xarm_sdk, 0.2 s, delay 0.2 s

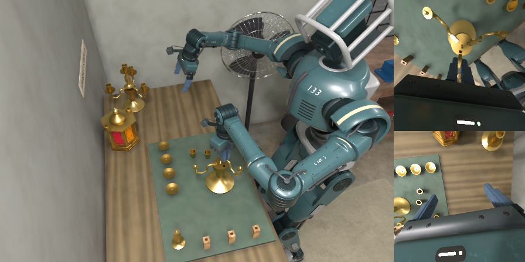R 496 -338 282, 33 -8 -94, 9 -99 11, 110. L 412 57 198, -1 3 -100, -87 -50 -1, 9. Base. Camera 652 745 1081, -14 -69 -72, -97 23 -3
right.set_servo_cartesian([495.8, -338.0, 282.5, 173.1, -18.8, 7.3])
right.set_gripper_position(850)
left.set_servo_cartesian([412.0, 57.0, 198.3, -179.6, 2.0, -60.2])
left.set_gripper_position(71)
base.move(0.0, 0.0, 0.0)

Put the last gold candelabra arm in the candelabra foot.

right.set_servo_cartesian([495.8, -338.2, 282.3, 173.2, -18.8, 7.3])
left.set_servo_cartesian([410.4, 58.8, 176.2, -180.1, 2.0, -60.2])
left.set_gripper_position(2)
